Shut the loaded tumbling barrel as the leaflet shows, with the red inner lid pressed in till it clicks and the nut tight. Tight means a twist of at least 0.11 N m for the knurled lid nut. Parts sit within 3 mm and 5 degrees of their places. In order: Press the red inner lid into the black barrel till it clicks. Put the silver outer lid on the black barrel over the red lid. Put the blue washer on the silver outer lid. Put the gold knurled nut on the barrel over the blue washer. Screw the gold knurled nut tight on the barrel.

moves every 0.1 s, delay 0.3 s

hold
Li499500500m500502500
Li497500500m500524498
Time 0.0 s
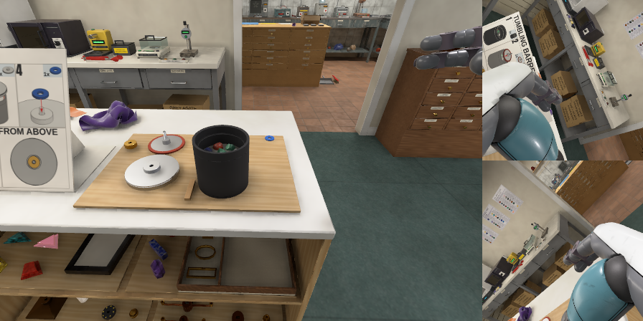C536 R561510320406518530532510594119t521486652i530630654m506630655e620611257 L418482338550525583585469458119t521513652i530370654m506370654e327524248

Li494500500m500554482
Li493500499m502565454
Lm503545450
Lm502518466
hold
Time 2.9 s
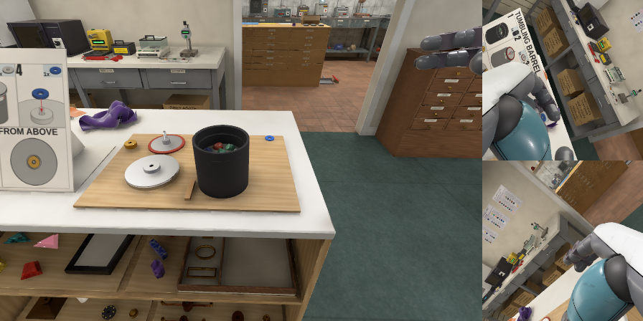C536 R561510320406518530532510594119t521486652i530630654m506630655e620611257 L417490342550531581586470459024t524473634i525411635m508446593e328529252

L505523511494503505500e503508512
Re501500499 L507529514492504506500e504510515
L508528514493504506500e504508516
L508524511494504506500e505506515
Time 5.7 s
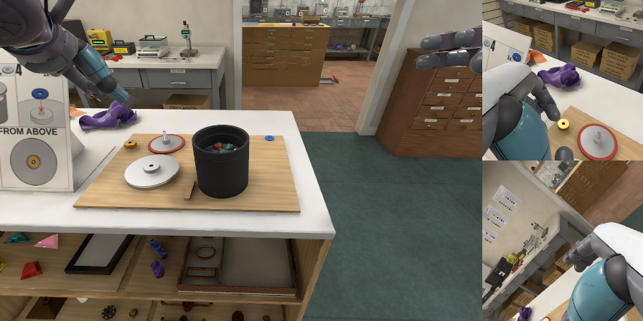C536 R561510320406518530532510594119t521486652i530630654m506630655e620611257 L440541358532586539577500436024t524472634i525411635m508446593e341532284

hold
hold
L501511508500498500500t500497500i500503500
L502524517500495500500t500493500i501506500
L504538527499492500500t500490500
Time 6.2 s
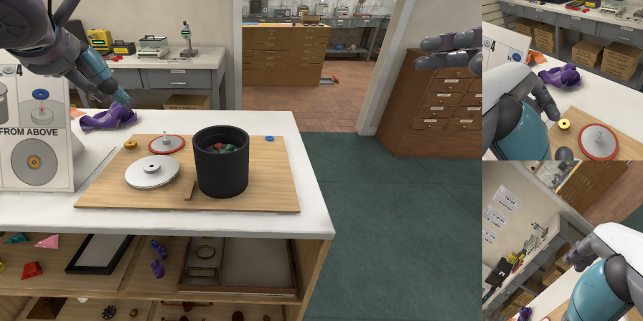C536 R561511320406518530532510594119t521486652i530630654m506630655e620611257 L440541358532587539577500436024t524472634i525411635m508446593e341532284

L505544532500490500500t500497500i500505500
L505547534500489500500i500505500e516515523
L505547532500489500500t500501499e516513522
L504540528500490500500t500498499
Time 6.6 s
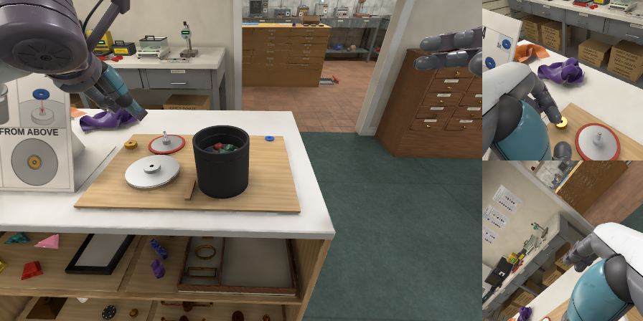C536 R561511320406518530532510594119t521486652i530630654m506630655e620611257 L441551365529587540582500442013t524465634i526417635m508446593e344534288

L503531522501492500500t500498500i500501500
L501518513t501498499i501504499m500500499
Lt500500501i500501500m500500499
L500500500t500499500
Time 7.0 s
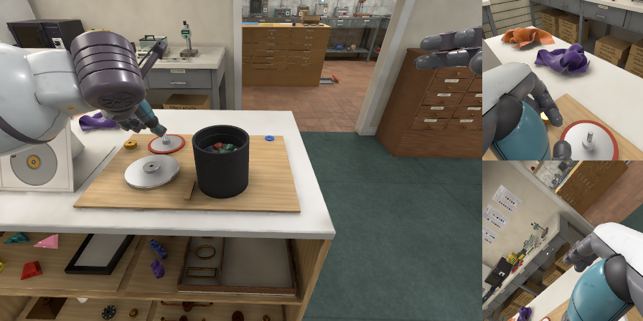C536 R561510320406518530532510594119t521486652i530630654m506630655e620611257 L442569377523587544589499454011t524464633i526421635m508446593e350540296

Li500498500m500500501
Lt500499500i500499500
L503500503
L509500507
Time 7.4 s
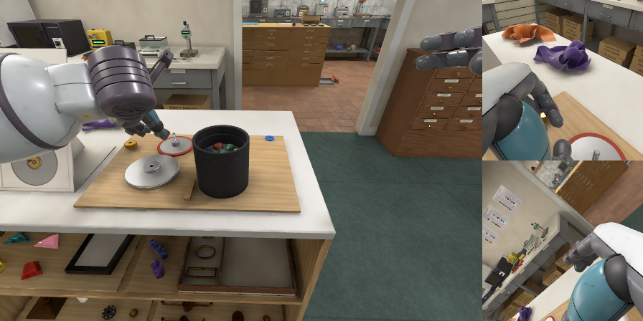C536 R561510320406518530532510594119t521486652i530630654m506630655e620611257 L442571380522587545590500456009t524463633i526422635m508446592e352542299

L517501512
L523502516
L521505514
L513510508
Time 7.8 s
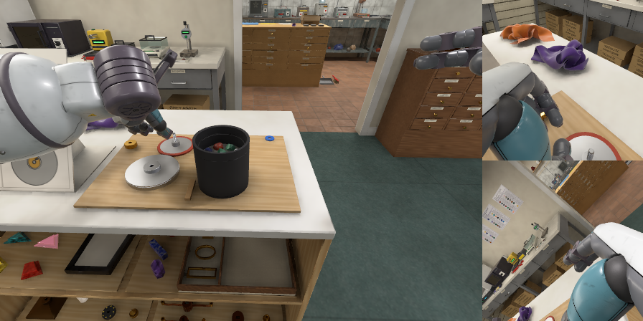C536 R561510320406518530532510594119t521486652i530630654m506630655e620611257 L445571381522587545590500456009t524463633i526422635m508446593e354542300

L504514502
L499515500
L499513500
L500512500
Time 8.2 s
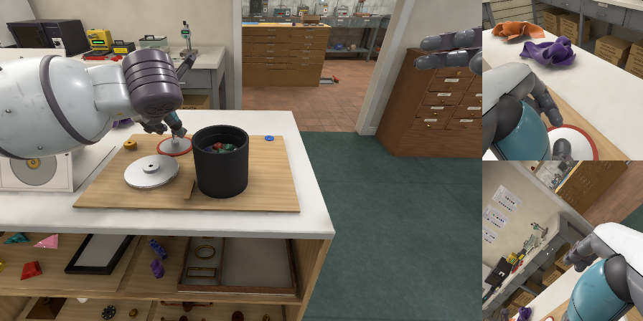C536 R561511320406518530532510594119t521486652i530630654m506630655e620611257 L451574386522587545590500456009t524463633i526422635m508446593e360543307

L501509500t500497500i500503500
Lt500495500i500504500
L500501500i501505500
Lt500497500i501505500
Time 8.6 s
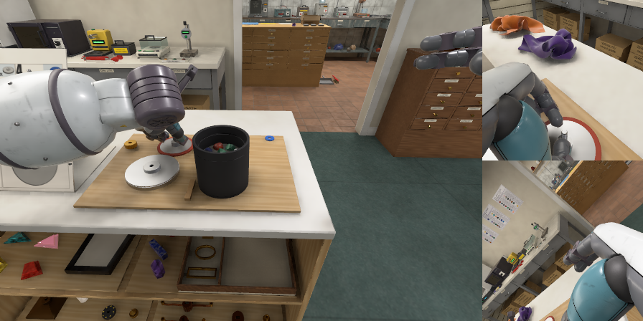C536 R561510320406518530532510594119t521486652i530630654m506630655e620611257 L451580386522587545590500456009t524462633i526422635m508446593e360546307

Lt500502500i501505500
Li500505500
Li500505500
Li500505500
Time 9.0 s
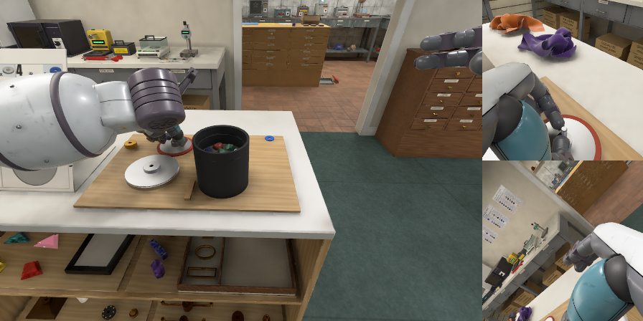C536 R561510320406518530532510594119t521486652i530630654m506630655e620611257 L452580386522587545590500456001t525458633i527428635m508446593e360546307

Lt500497499i500502499m500500499
Lt500489497i501507496m500500497
Lt502482493i503512492m500501496
Lt502483492i503514491m500500496
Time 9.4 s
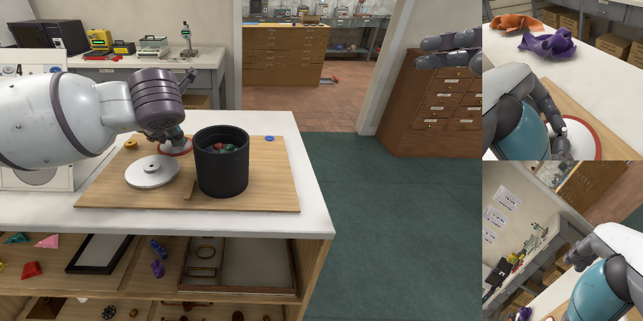C536 R561510320406518530532510594119t521486652i530630654m506630655e620611257 L452580386522587545590500456000t525460633i528434635m508446593e360546307

Lt502487494i503511493m500500496
Lm500500496
Lt502486493i503512492m500500496
Lt502484493i503514492m500500496
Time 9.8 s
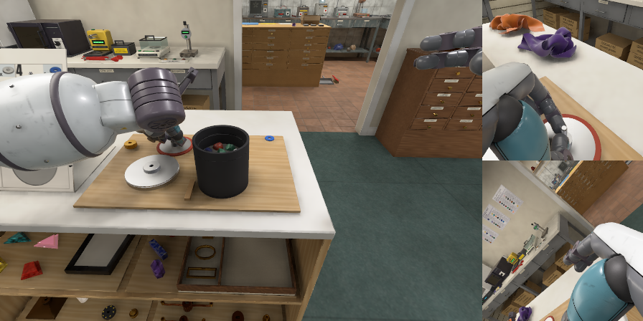C536 R561510320406518530532510594119t521486652i530630654m506630655e620611257 L452580386522587545590500456000t524456633i528435635m508446589e360546307

L499497500t502484492m500500496
L500491499i503515491m500500496
L504479495500505500500t503483490i504516489
L510466489500510500500t503481490i504517489m500499498e495484496
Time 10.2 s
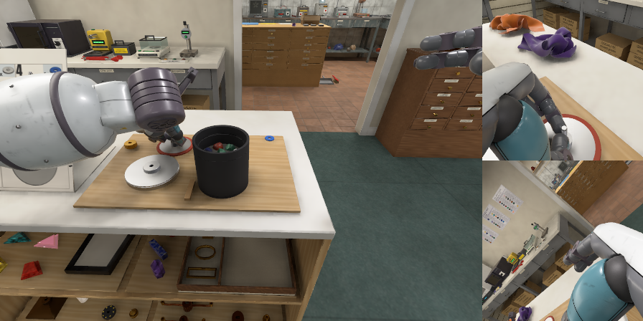C536 R561510320406518530532510594119t521486652i530630654m506630655e620611257 L452580386522587545590500456000t524455633i528434635m509446583e360546307

L513456483500515500500t503480489i504518488m500498498
L516452479500517500500t503479488i504519487
L517454477500519500500
L519457475500520500500
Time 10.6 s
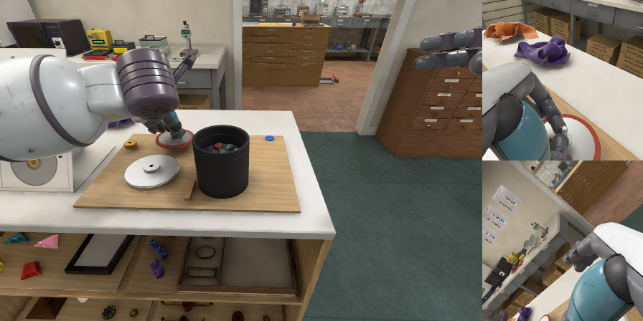C536 R561511320406518530532510594119t521486652i530630654m506630655e620611257 L454571383526587543586500449000t524455633i528435635m509445580e359543306

L522464472500520499500
L525472469500520499500
L528482466499520500500e496491496
L530489464499520500500e497492497
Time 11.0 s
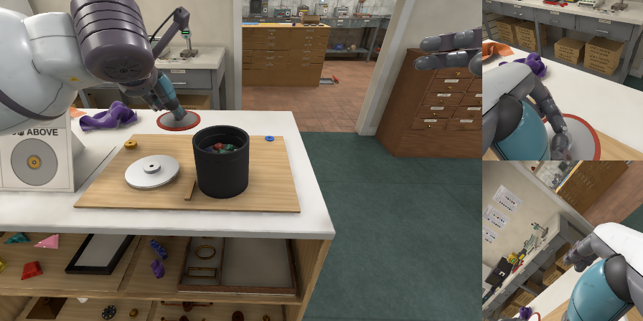C536 R561511321406518530532510594119t521486652i530630654m506630655e620612257 L462553373535587535570501428000t524455634i528434636m509444578e356537303

L532496461500520499500
L532500460500519499500
L528502465499517499500
L523502473499513500500
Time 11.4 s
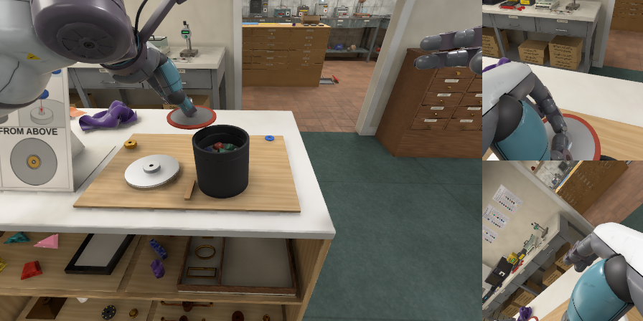C536 R561510320406518530532510594119t521486652i530630654m506630655e620611257 L473546359543587524548500412000t524455634i528434636m509444578e355533302

L514502485499508499500
hold
hold
hold
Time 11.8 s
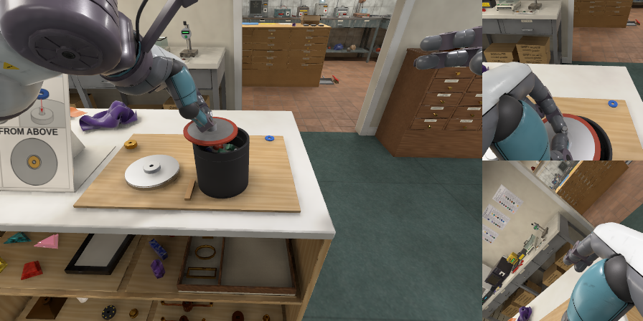C536 R561510320406518530532510594119t521486652i530630654m506630655e620611257 L484547346547587515529500404000t524455634i528434636m509444578e356533303

hold
L503502505
L505504511
L506507512
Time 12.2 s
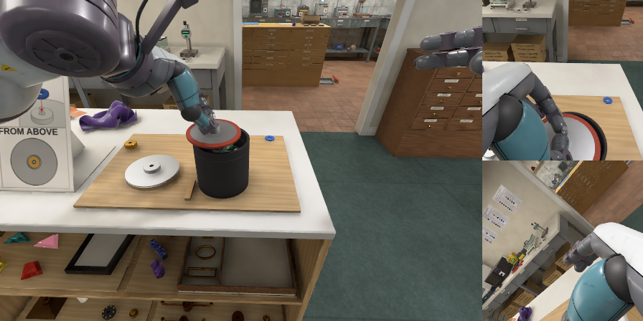C536 R561510320406518530532510594119t521486652i530630654m506630655e620611257 L485547345548586513527499404000t524455634i528434636m509444578e356533303

L505508509
L502505505
hold
hold
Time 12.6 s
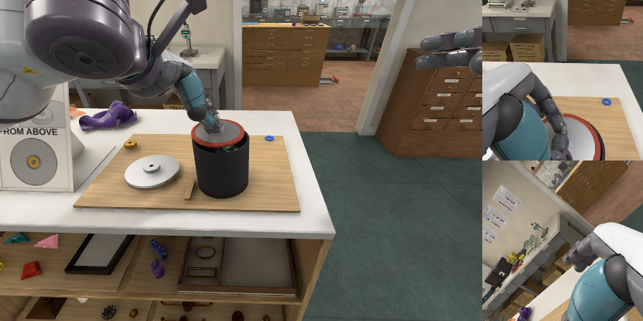C536 R561510320406518530532510594119t521486652i530630654m506630655e620611257 L487549349548587513527499404000t524455634i528434636m509444578e357534304

L500500499
hold
L500501500
L500503500
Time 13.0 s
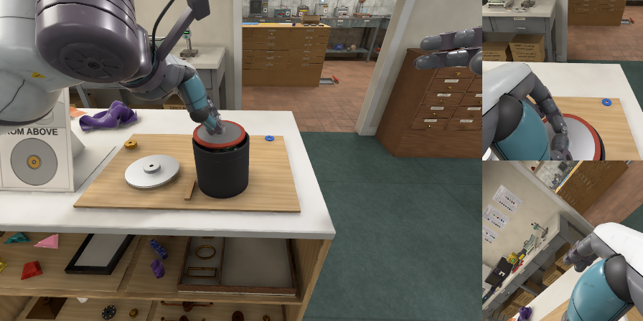C536 R561510320406518530532510594119t521486652i530630654m506630655e620611257 L487550350549586513527499404000t524455634i528434636m509444578e358535305

L501505500
L501506500
L501505500
L500505500
L500505500500500498500
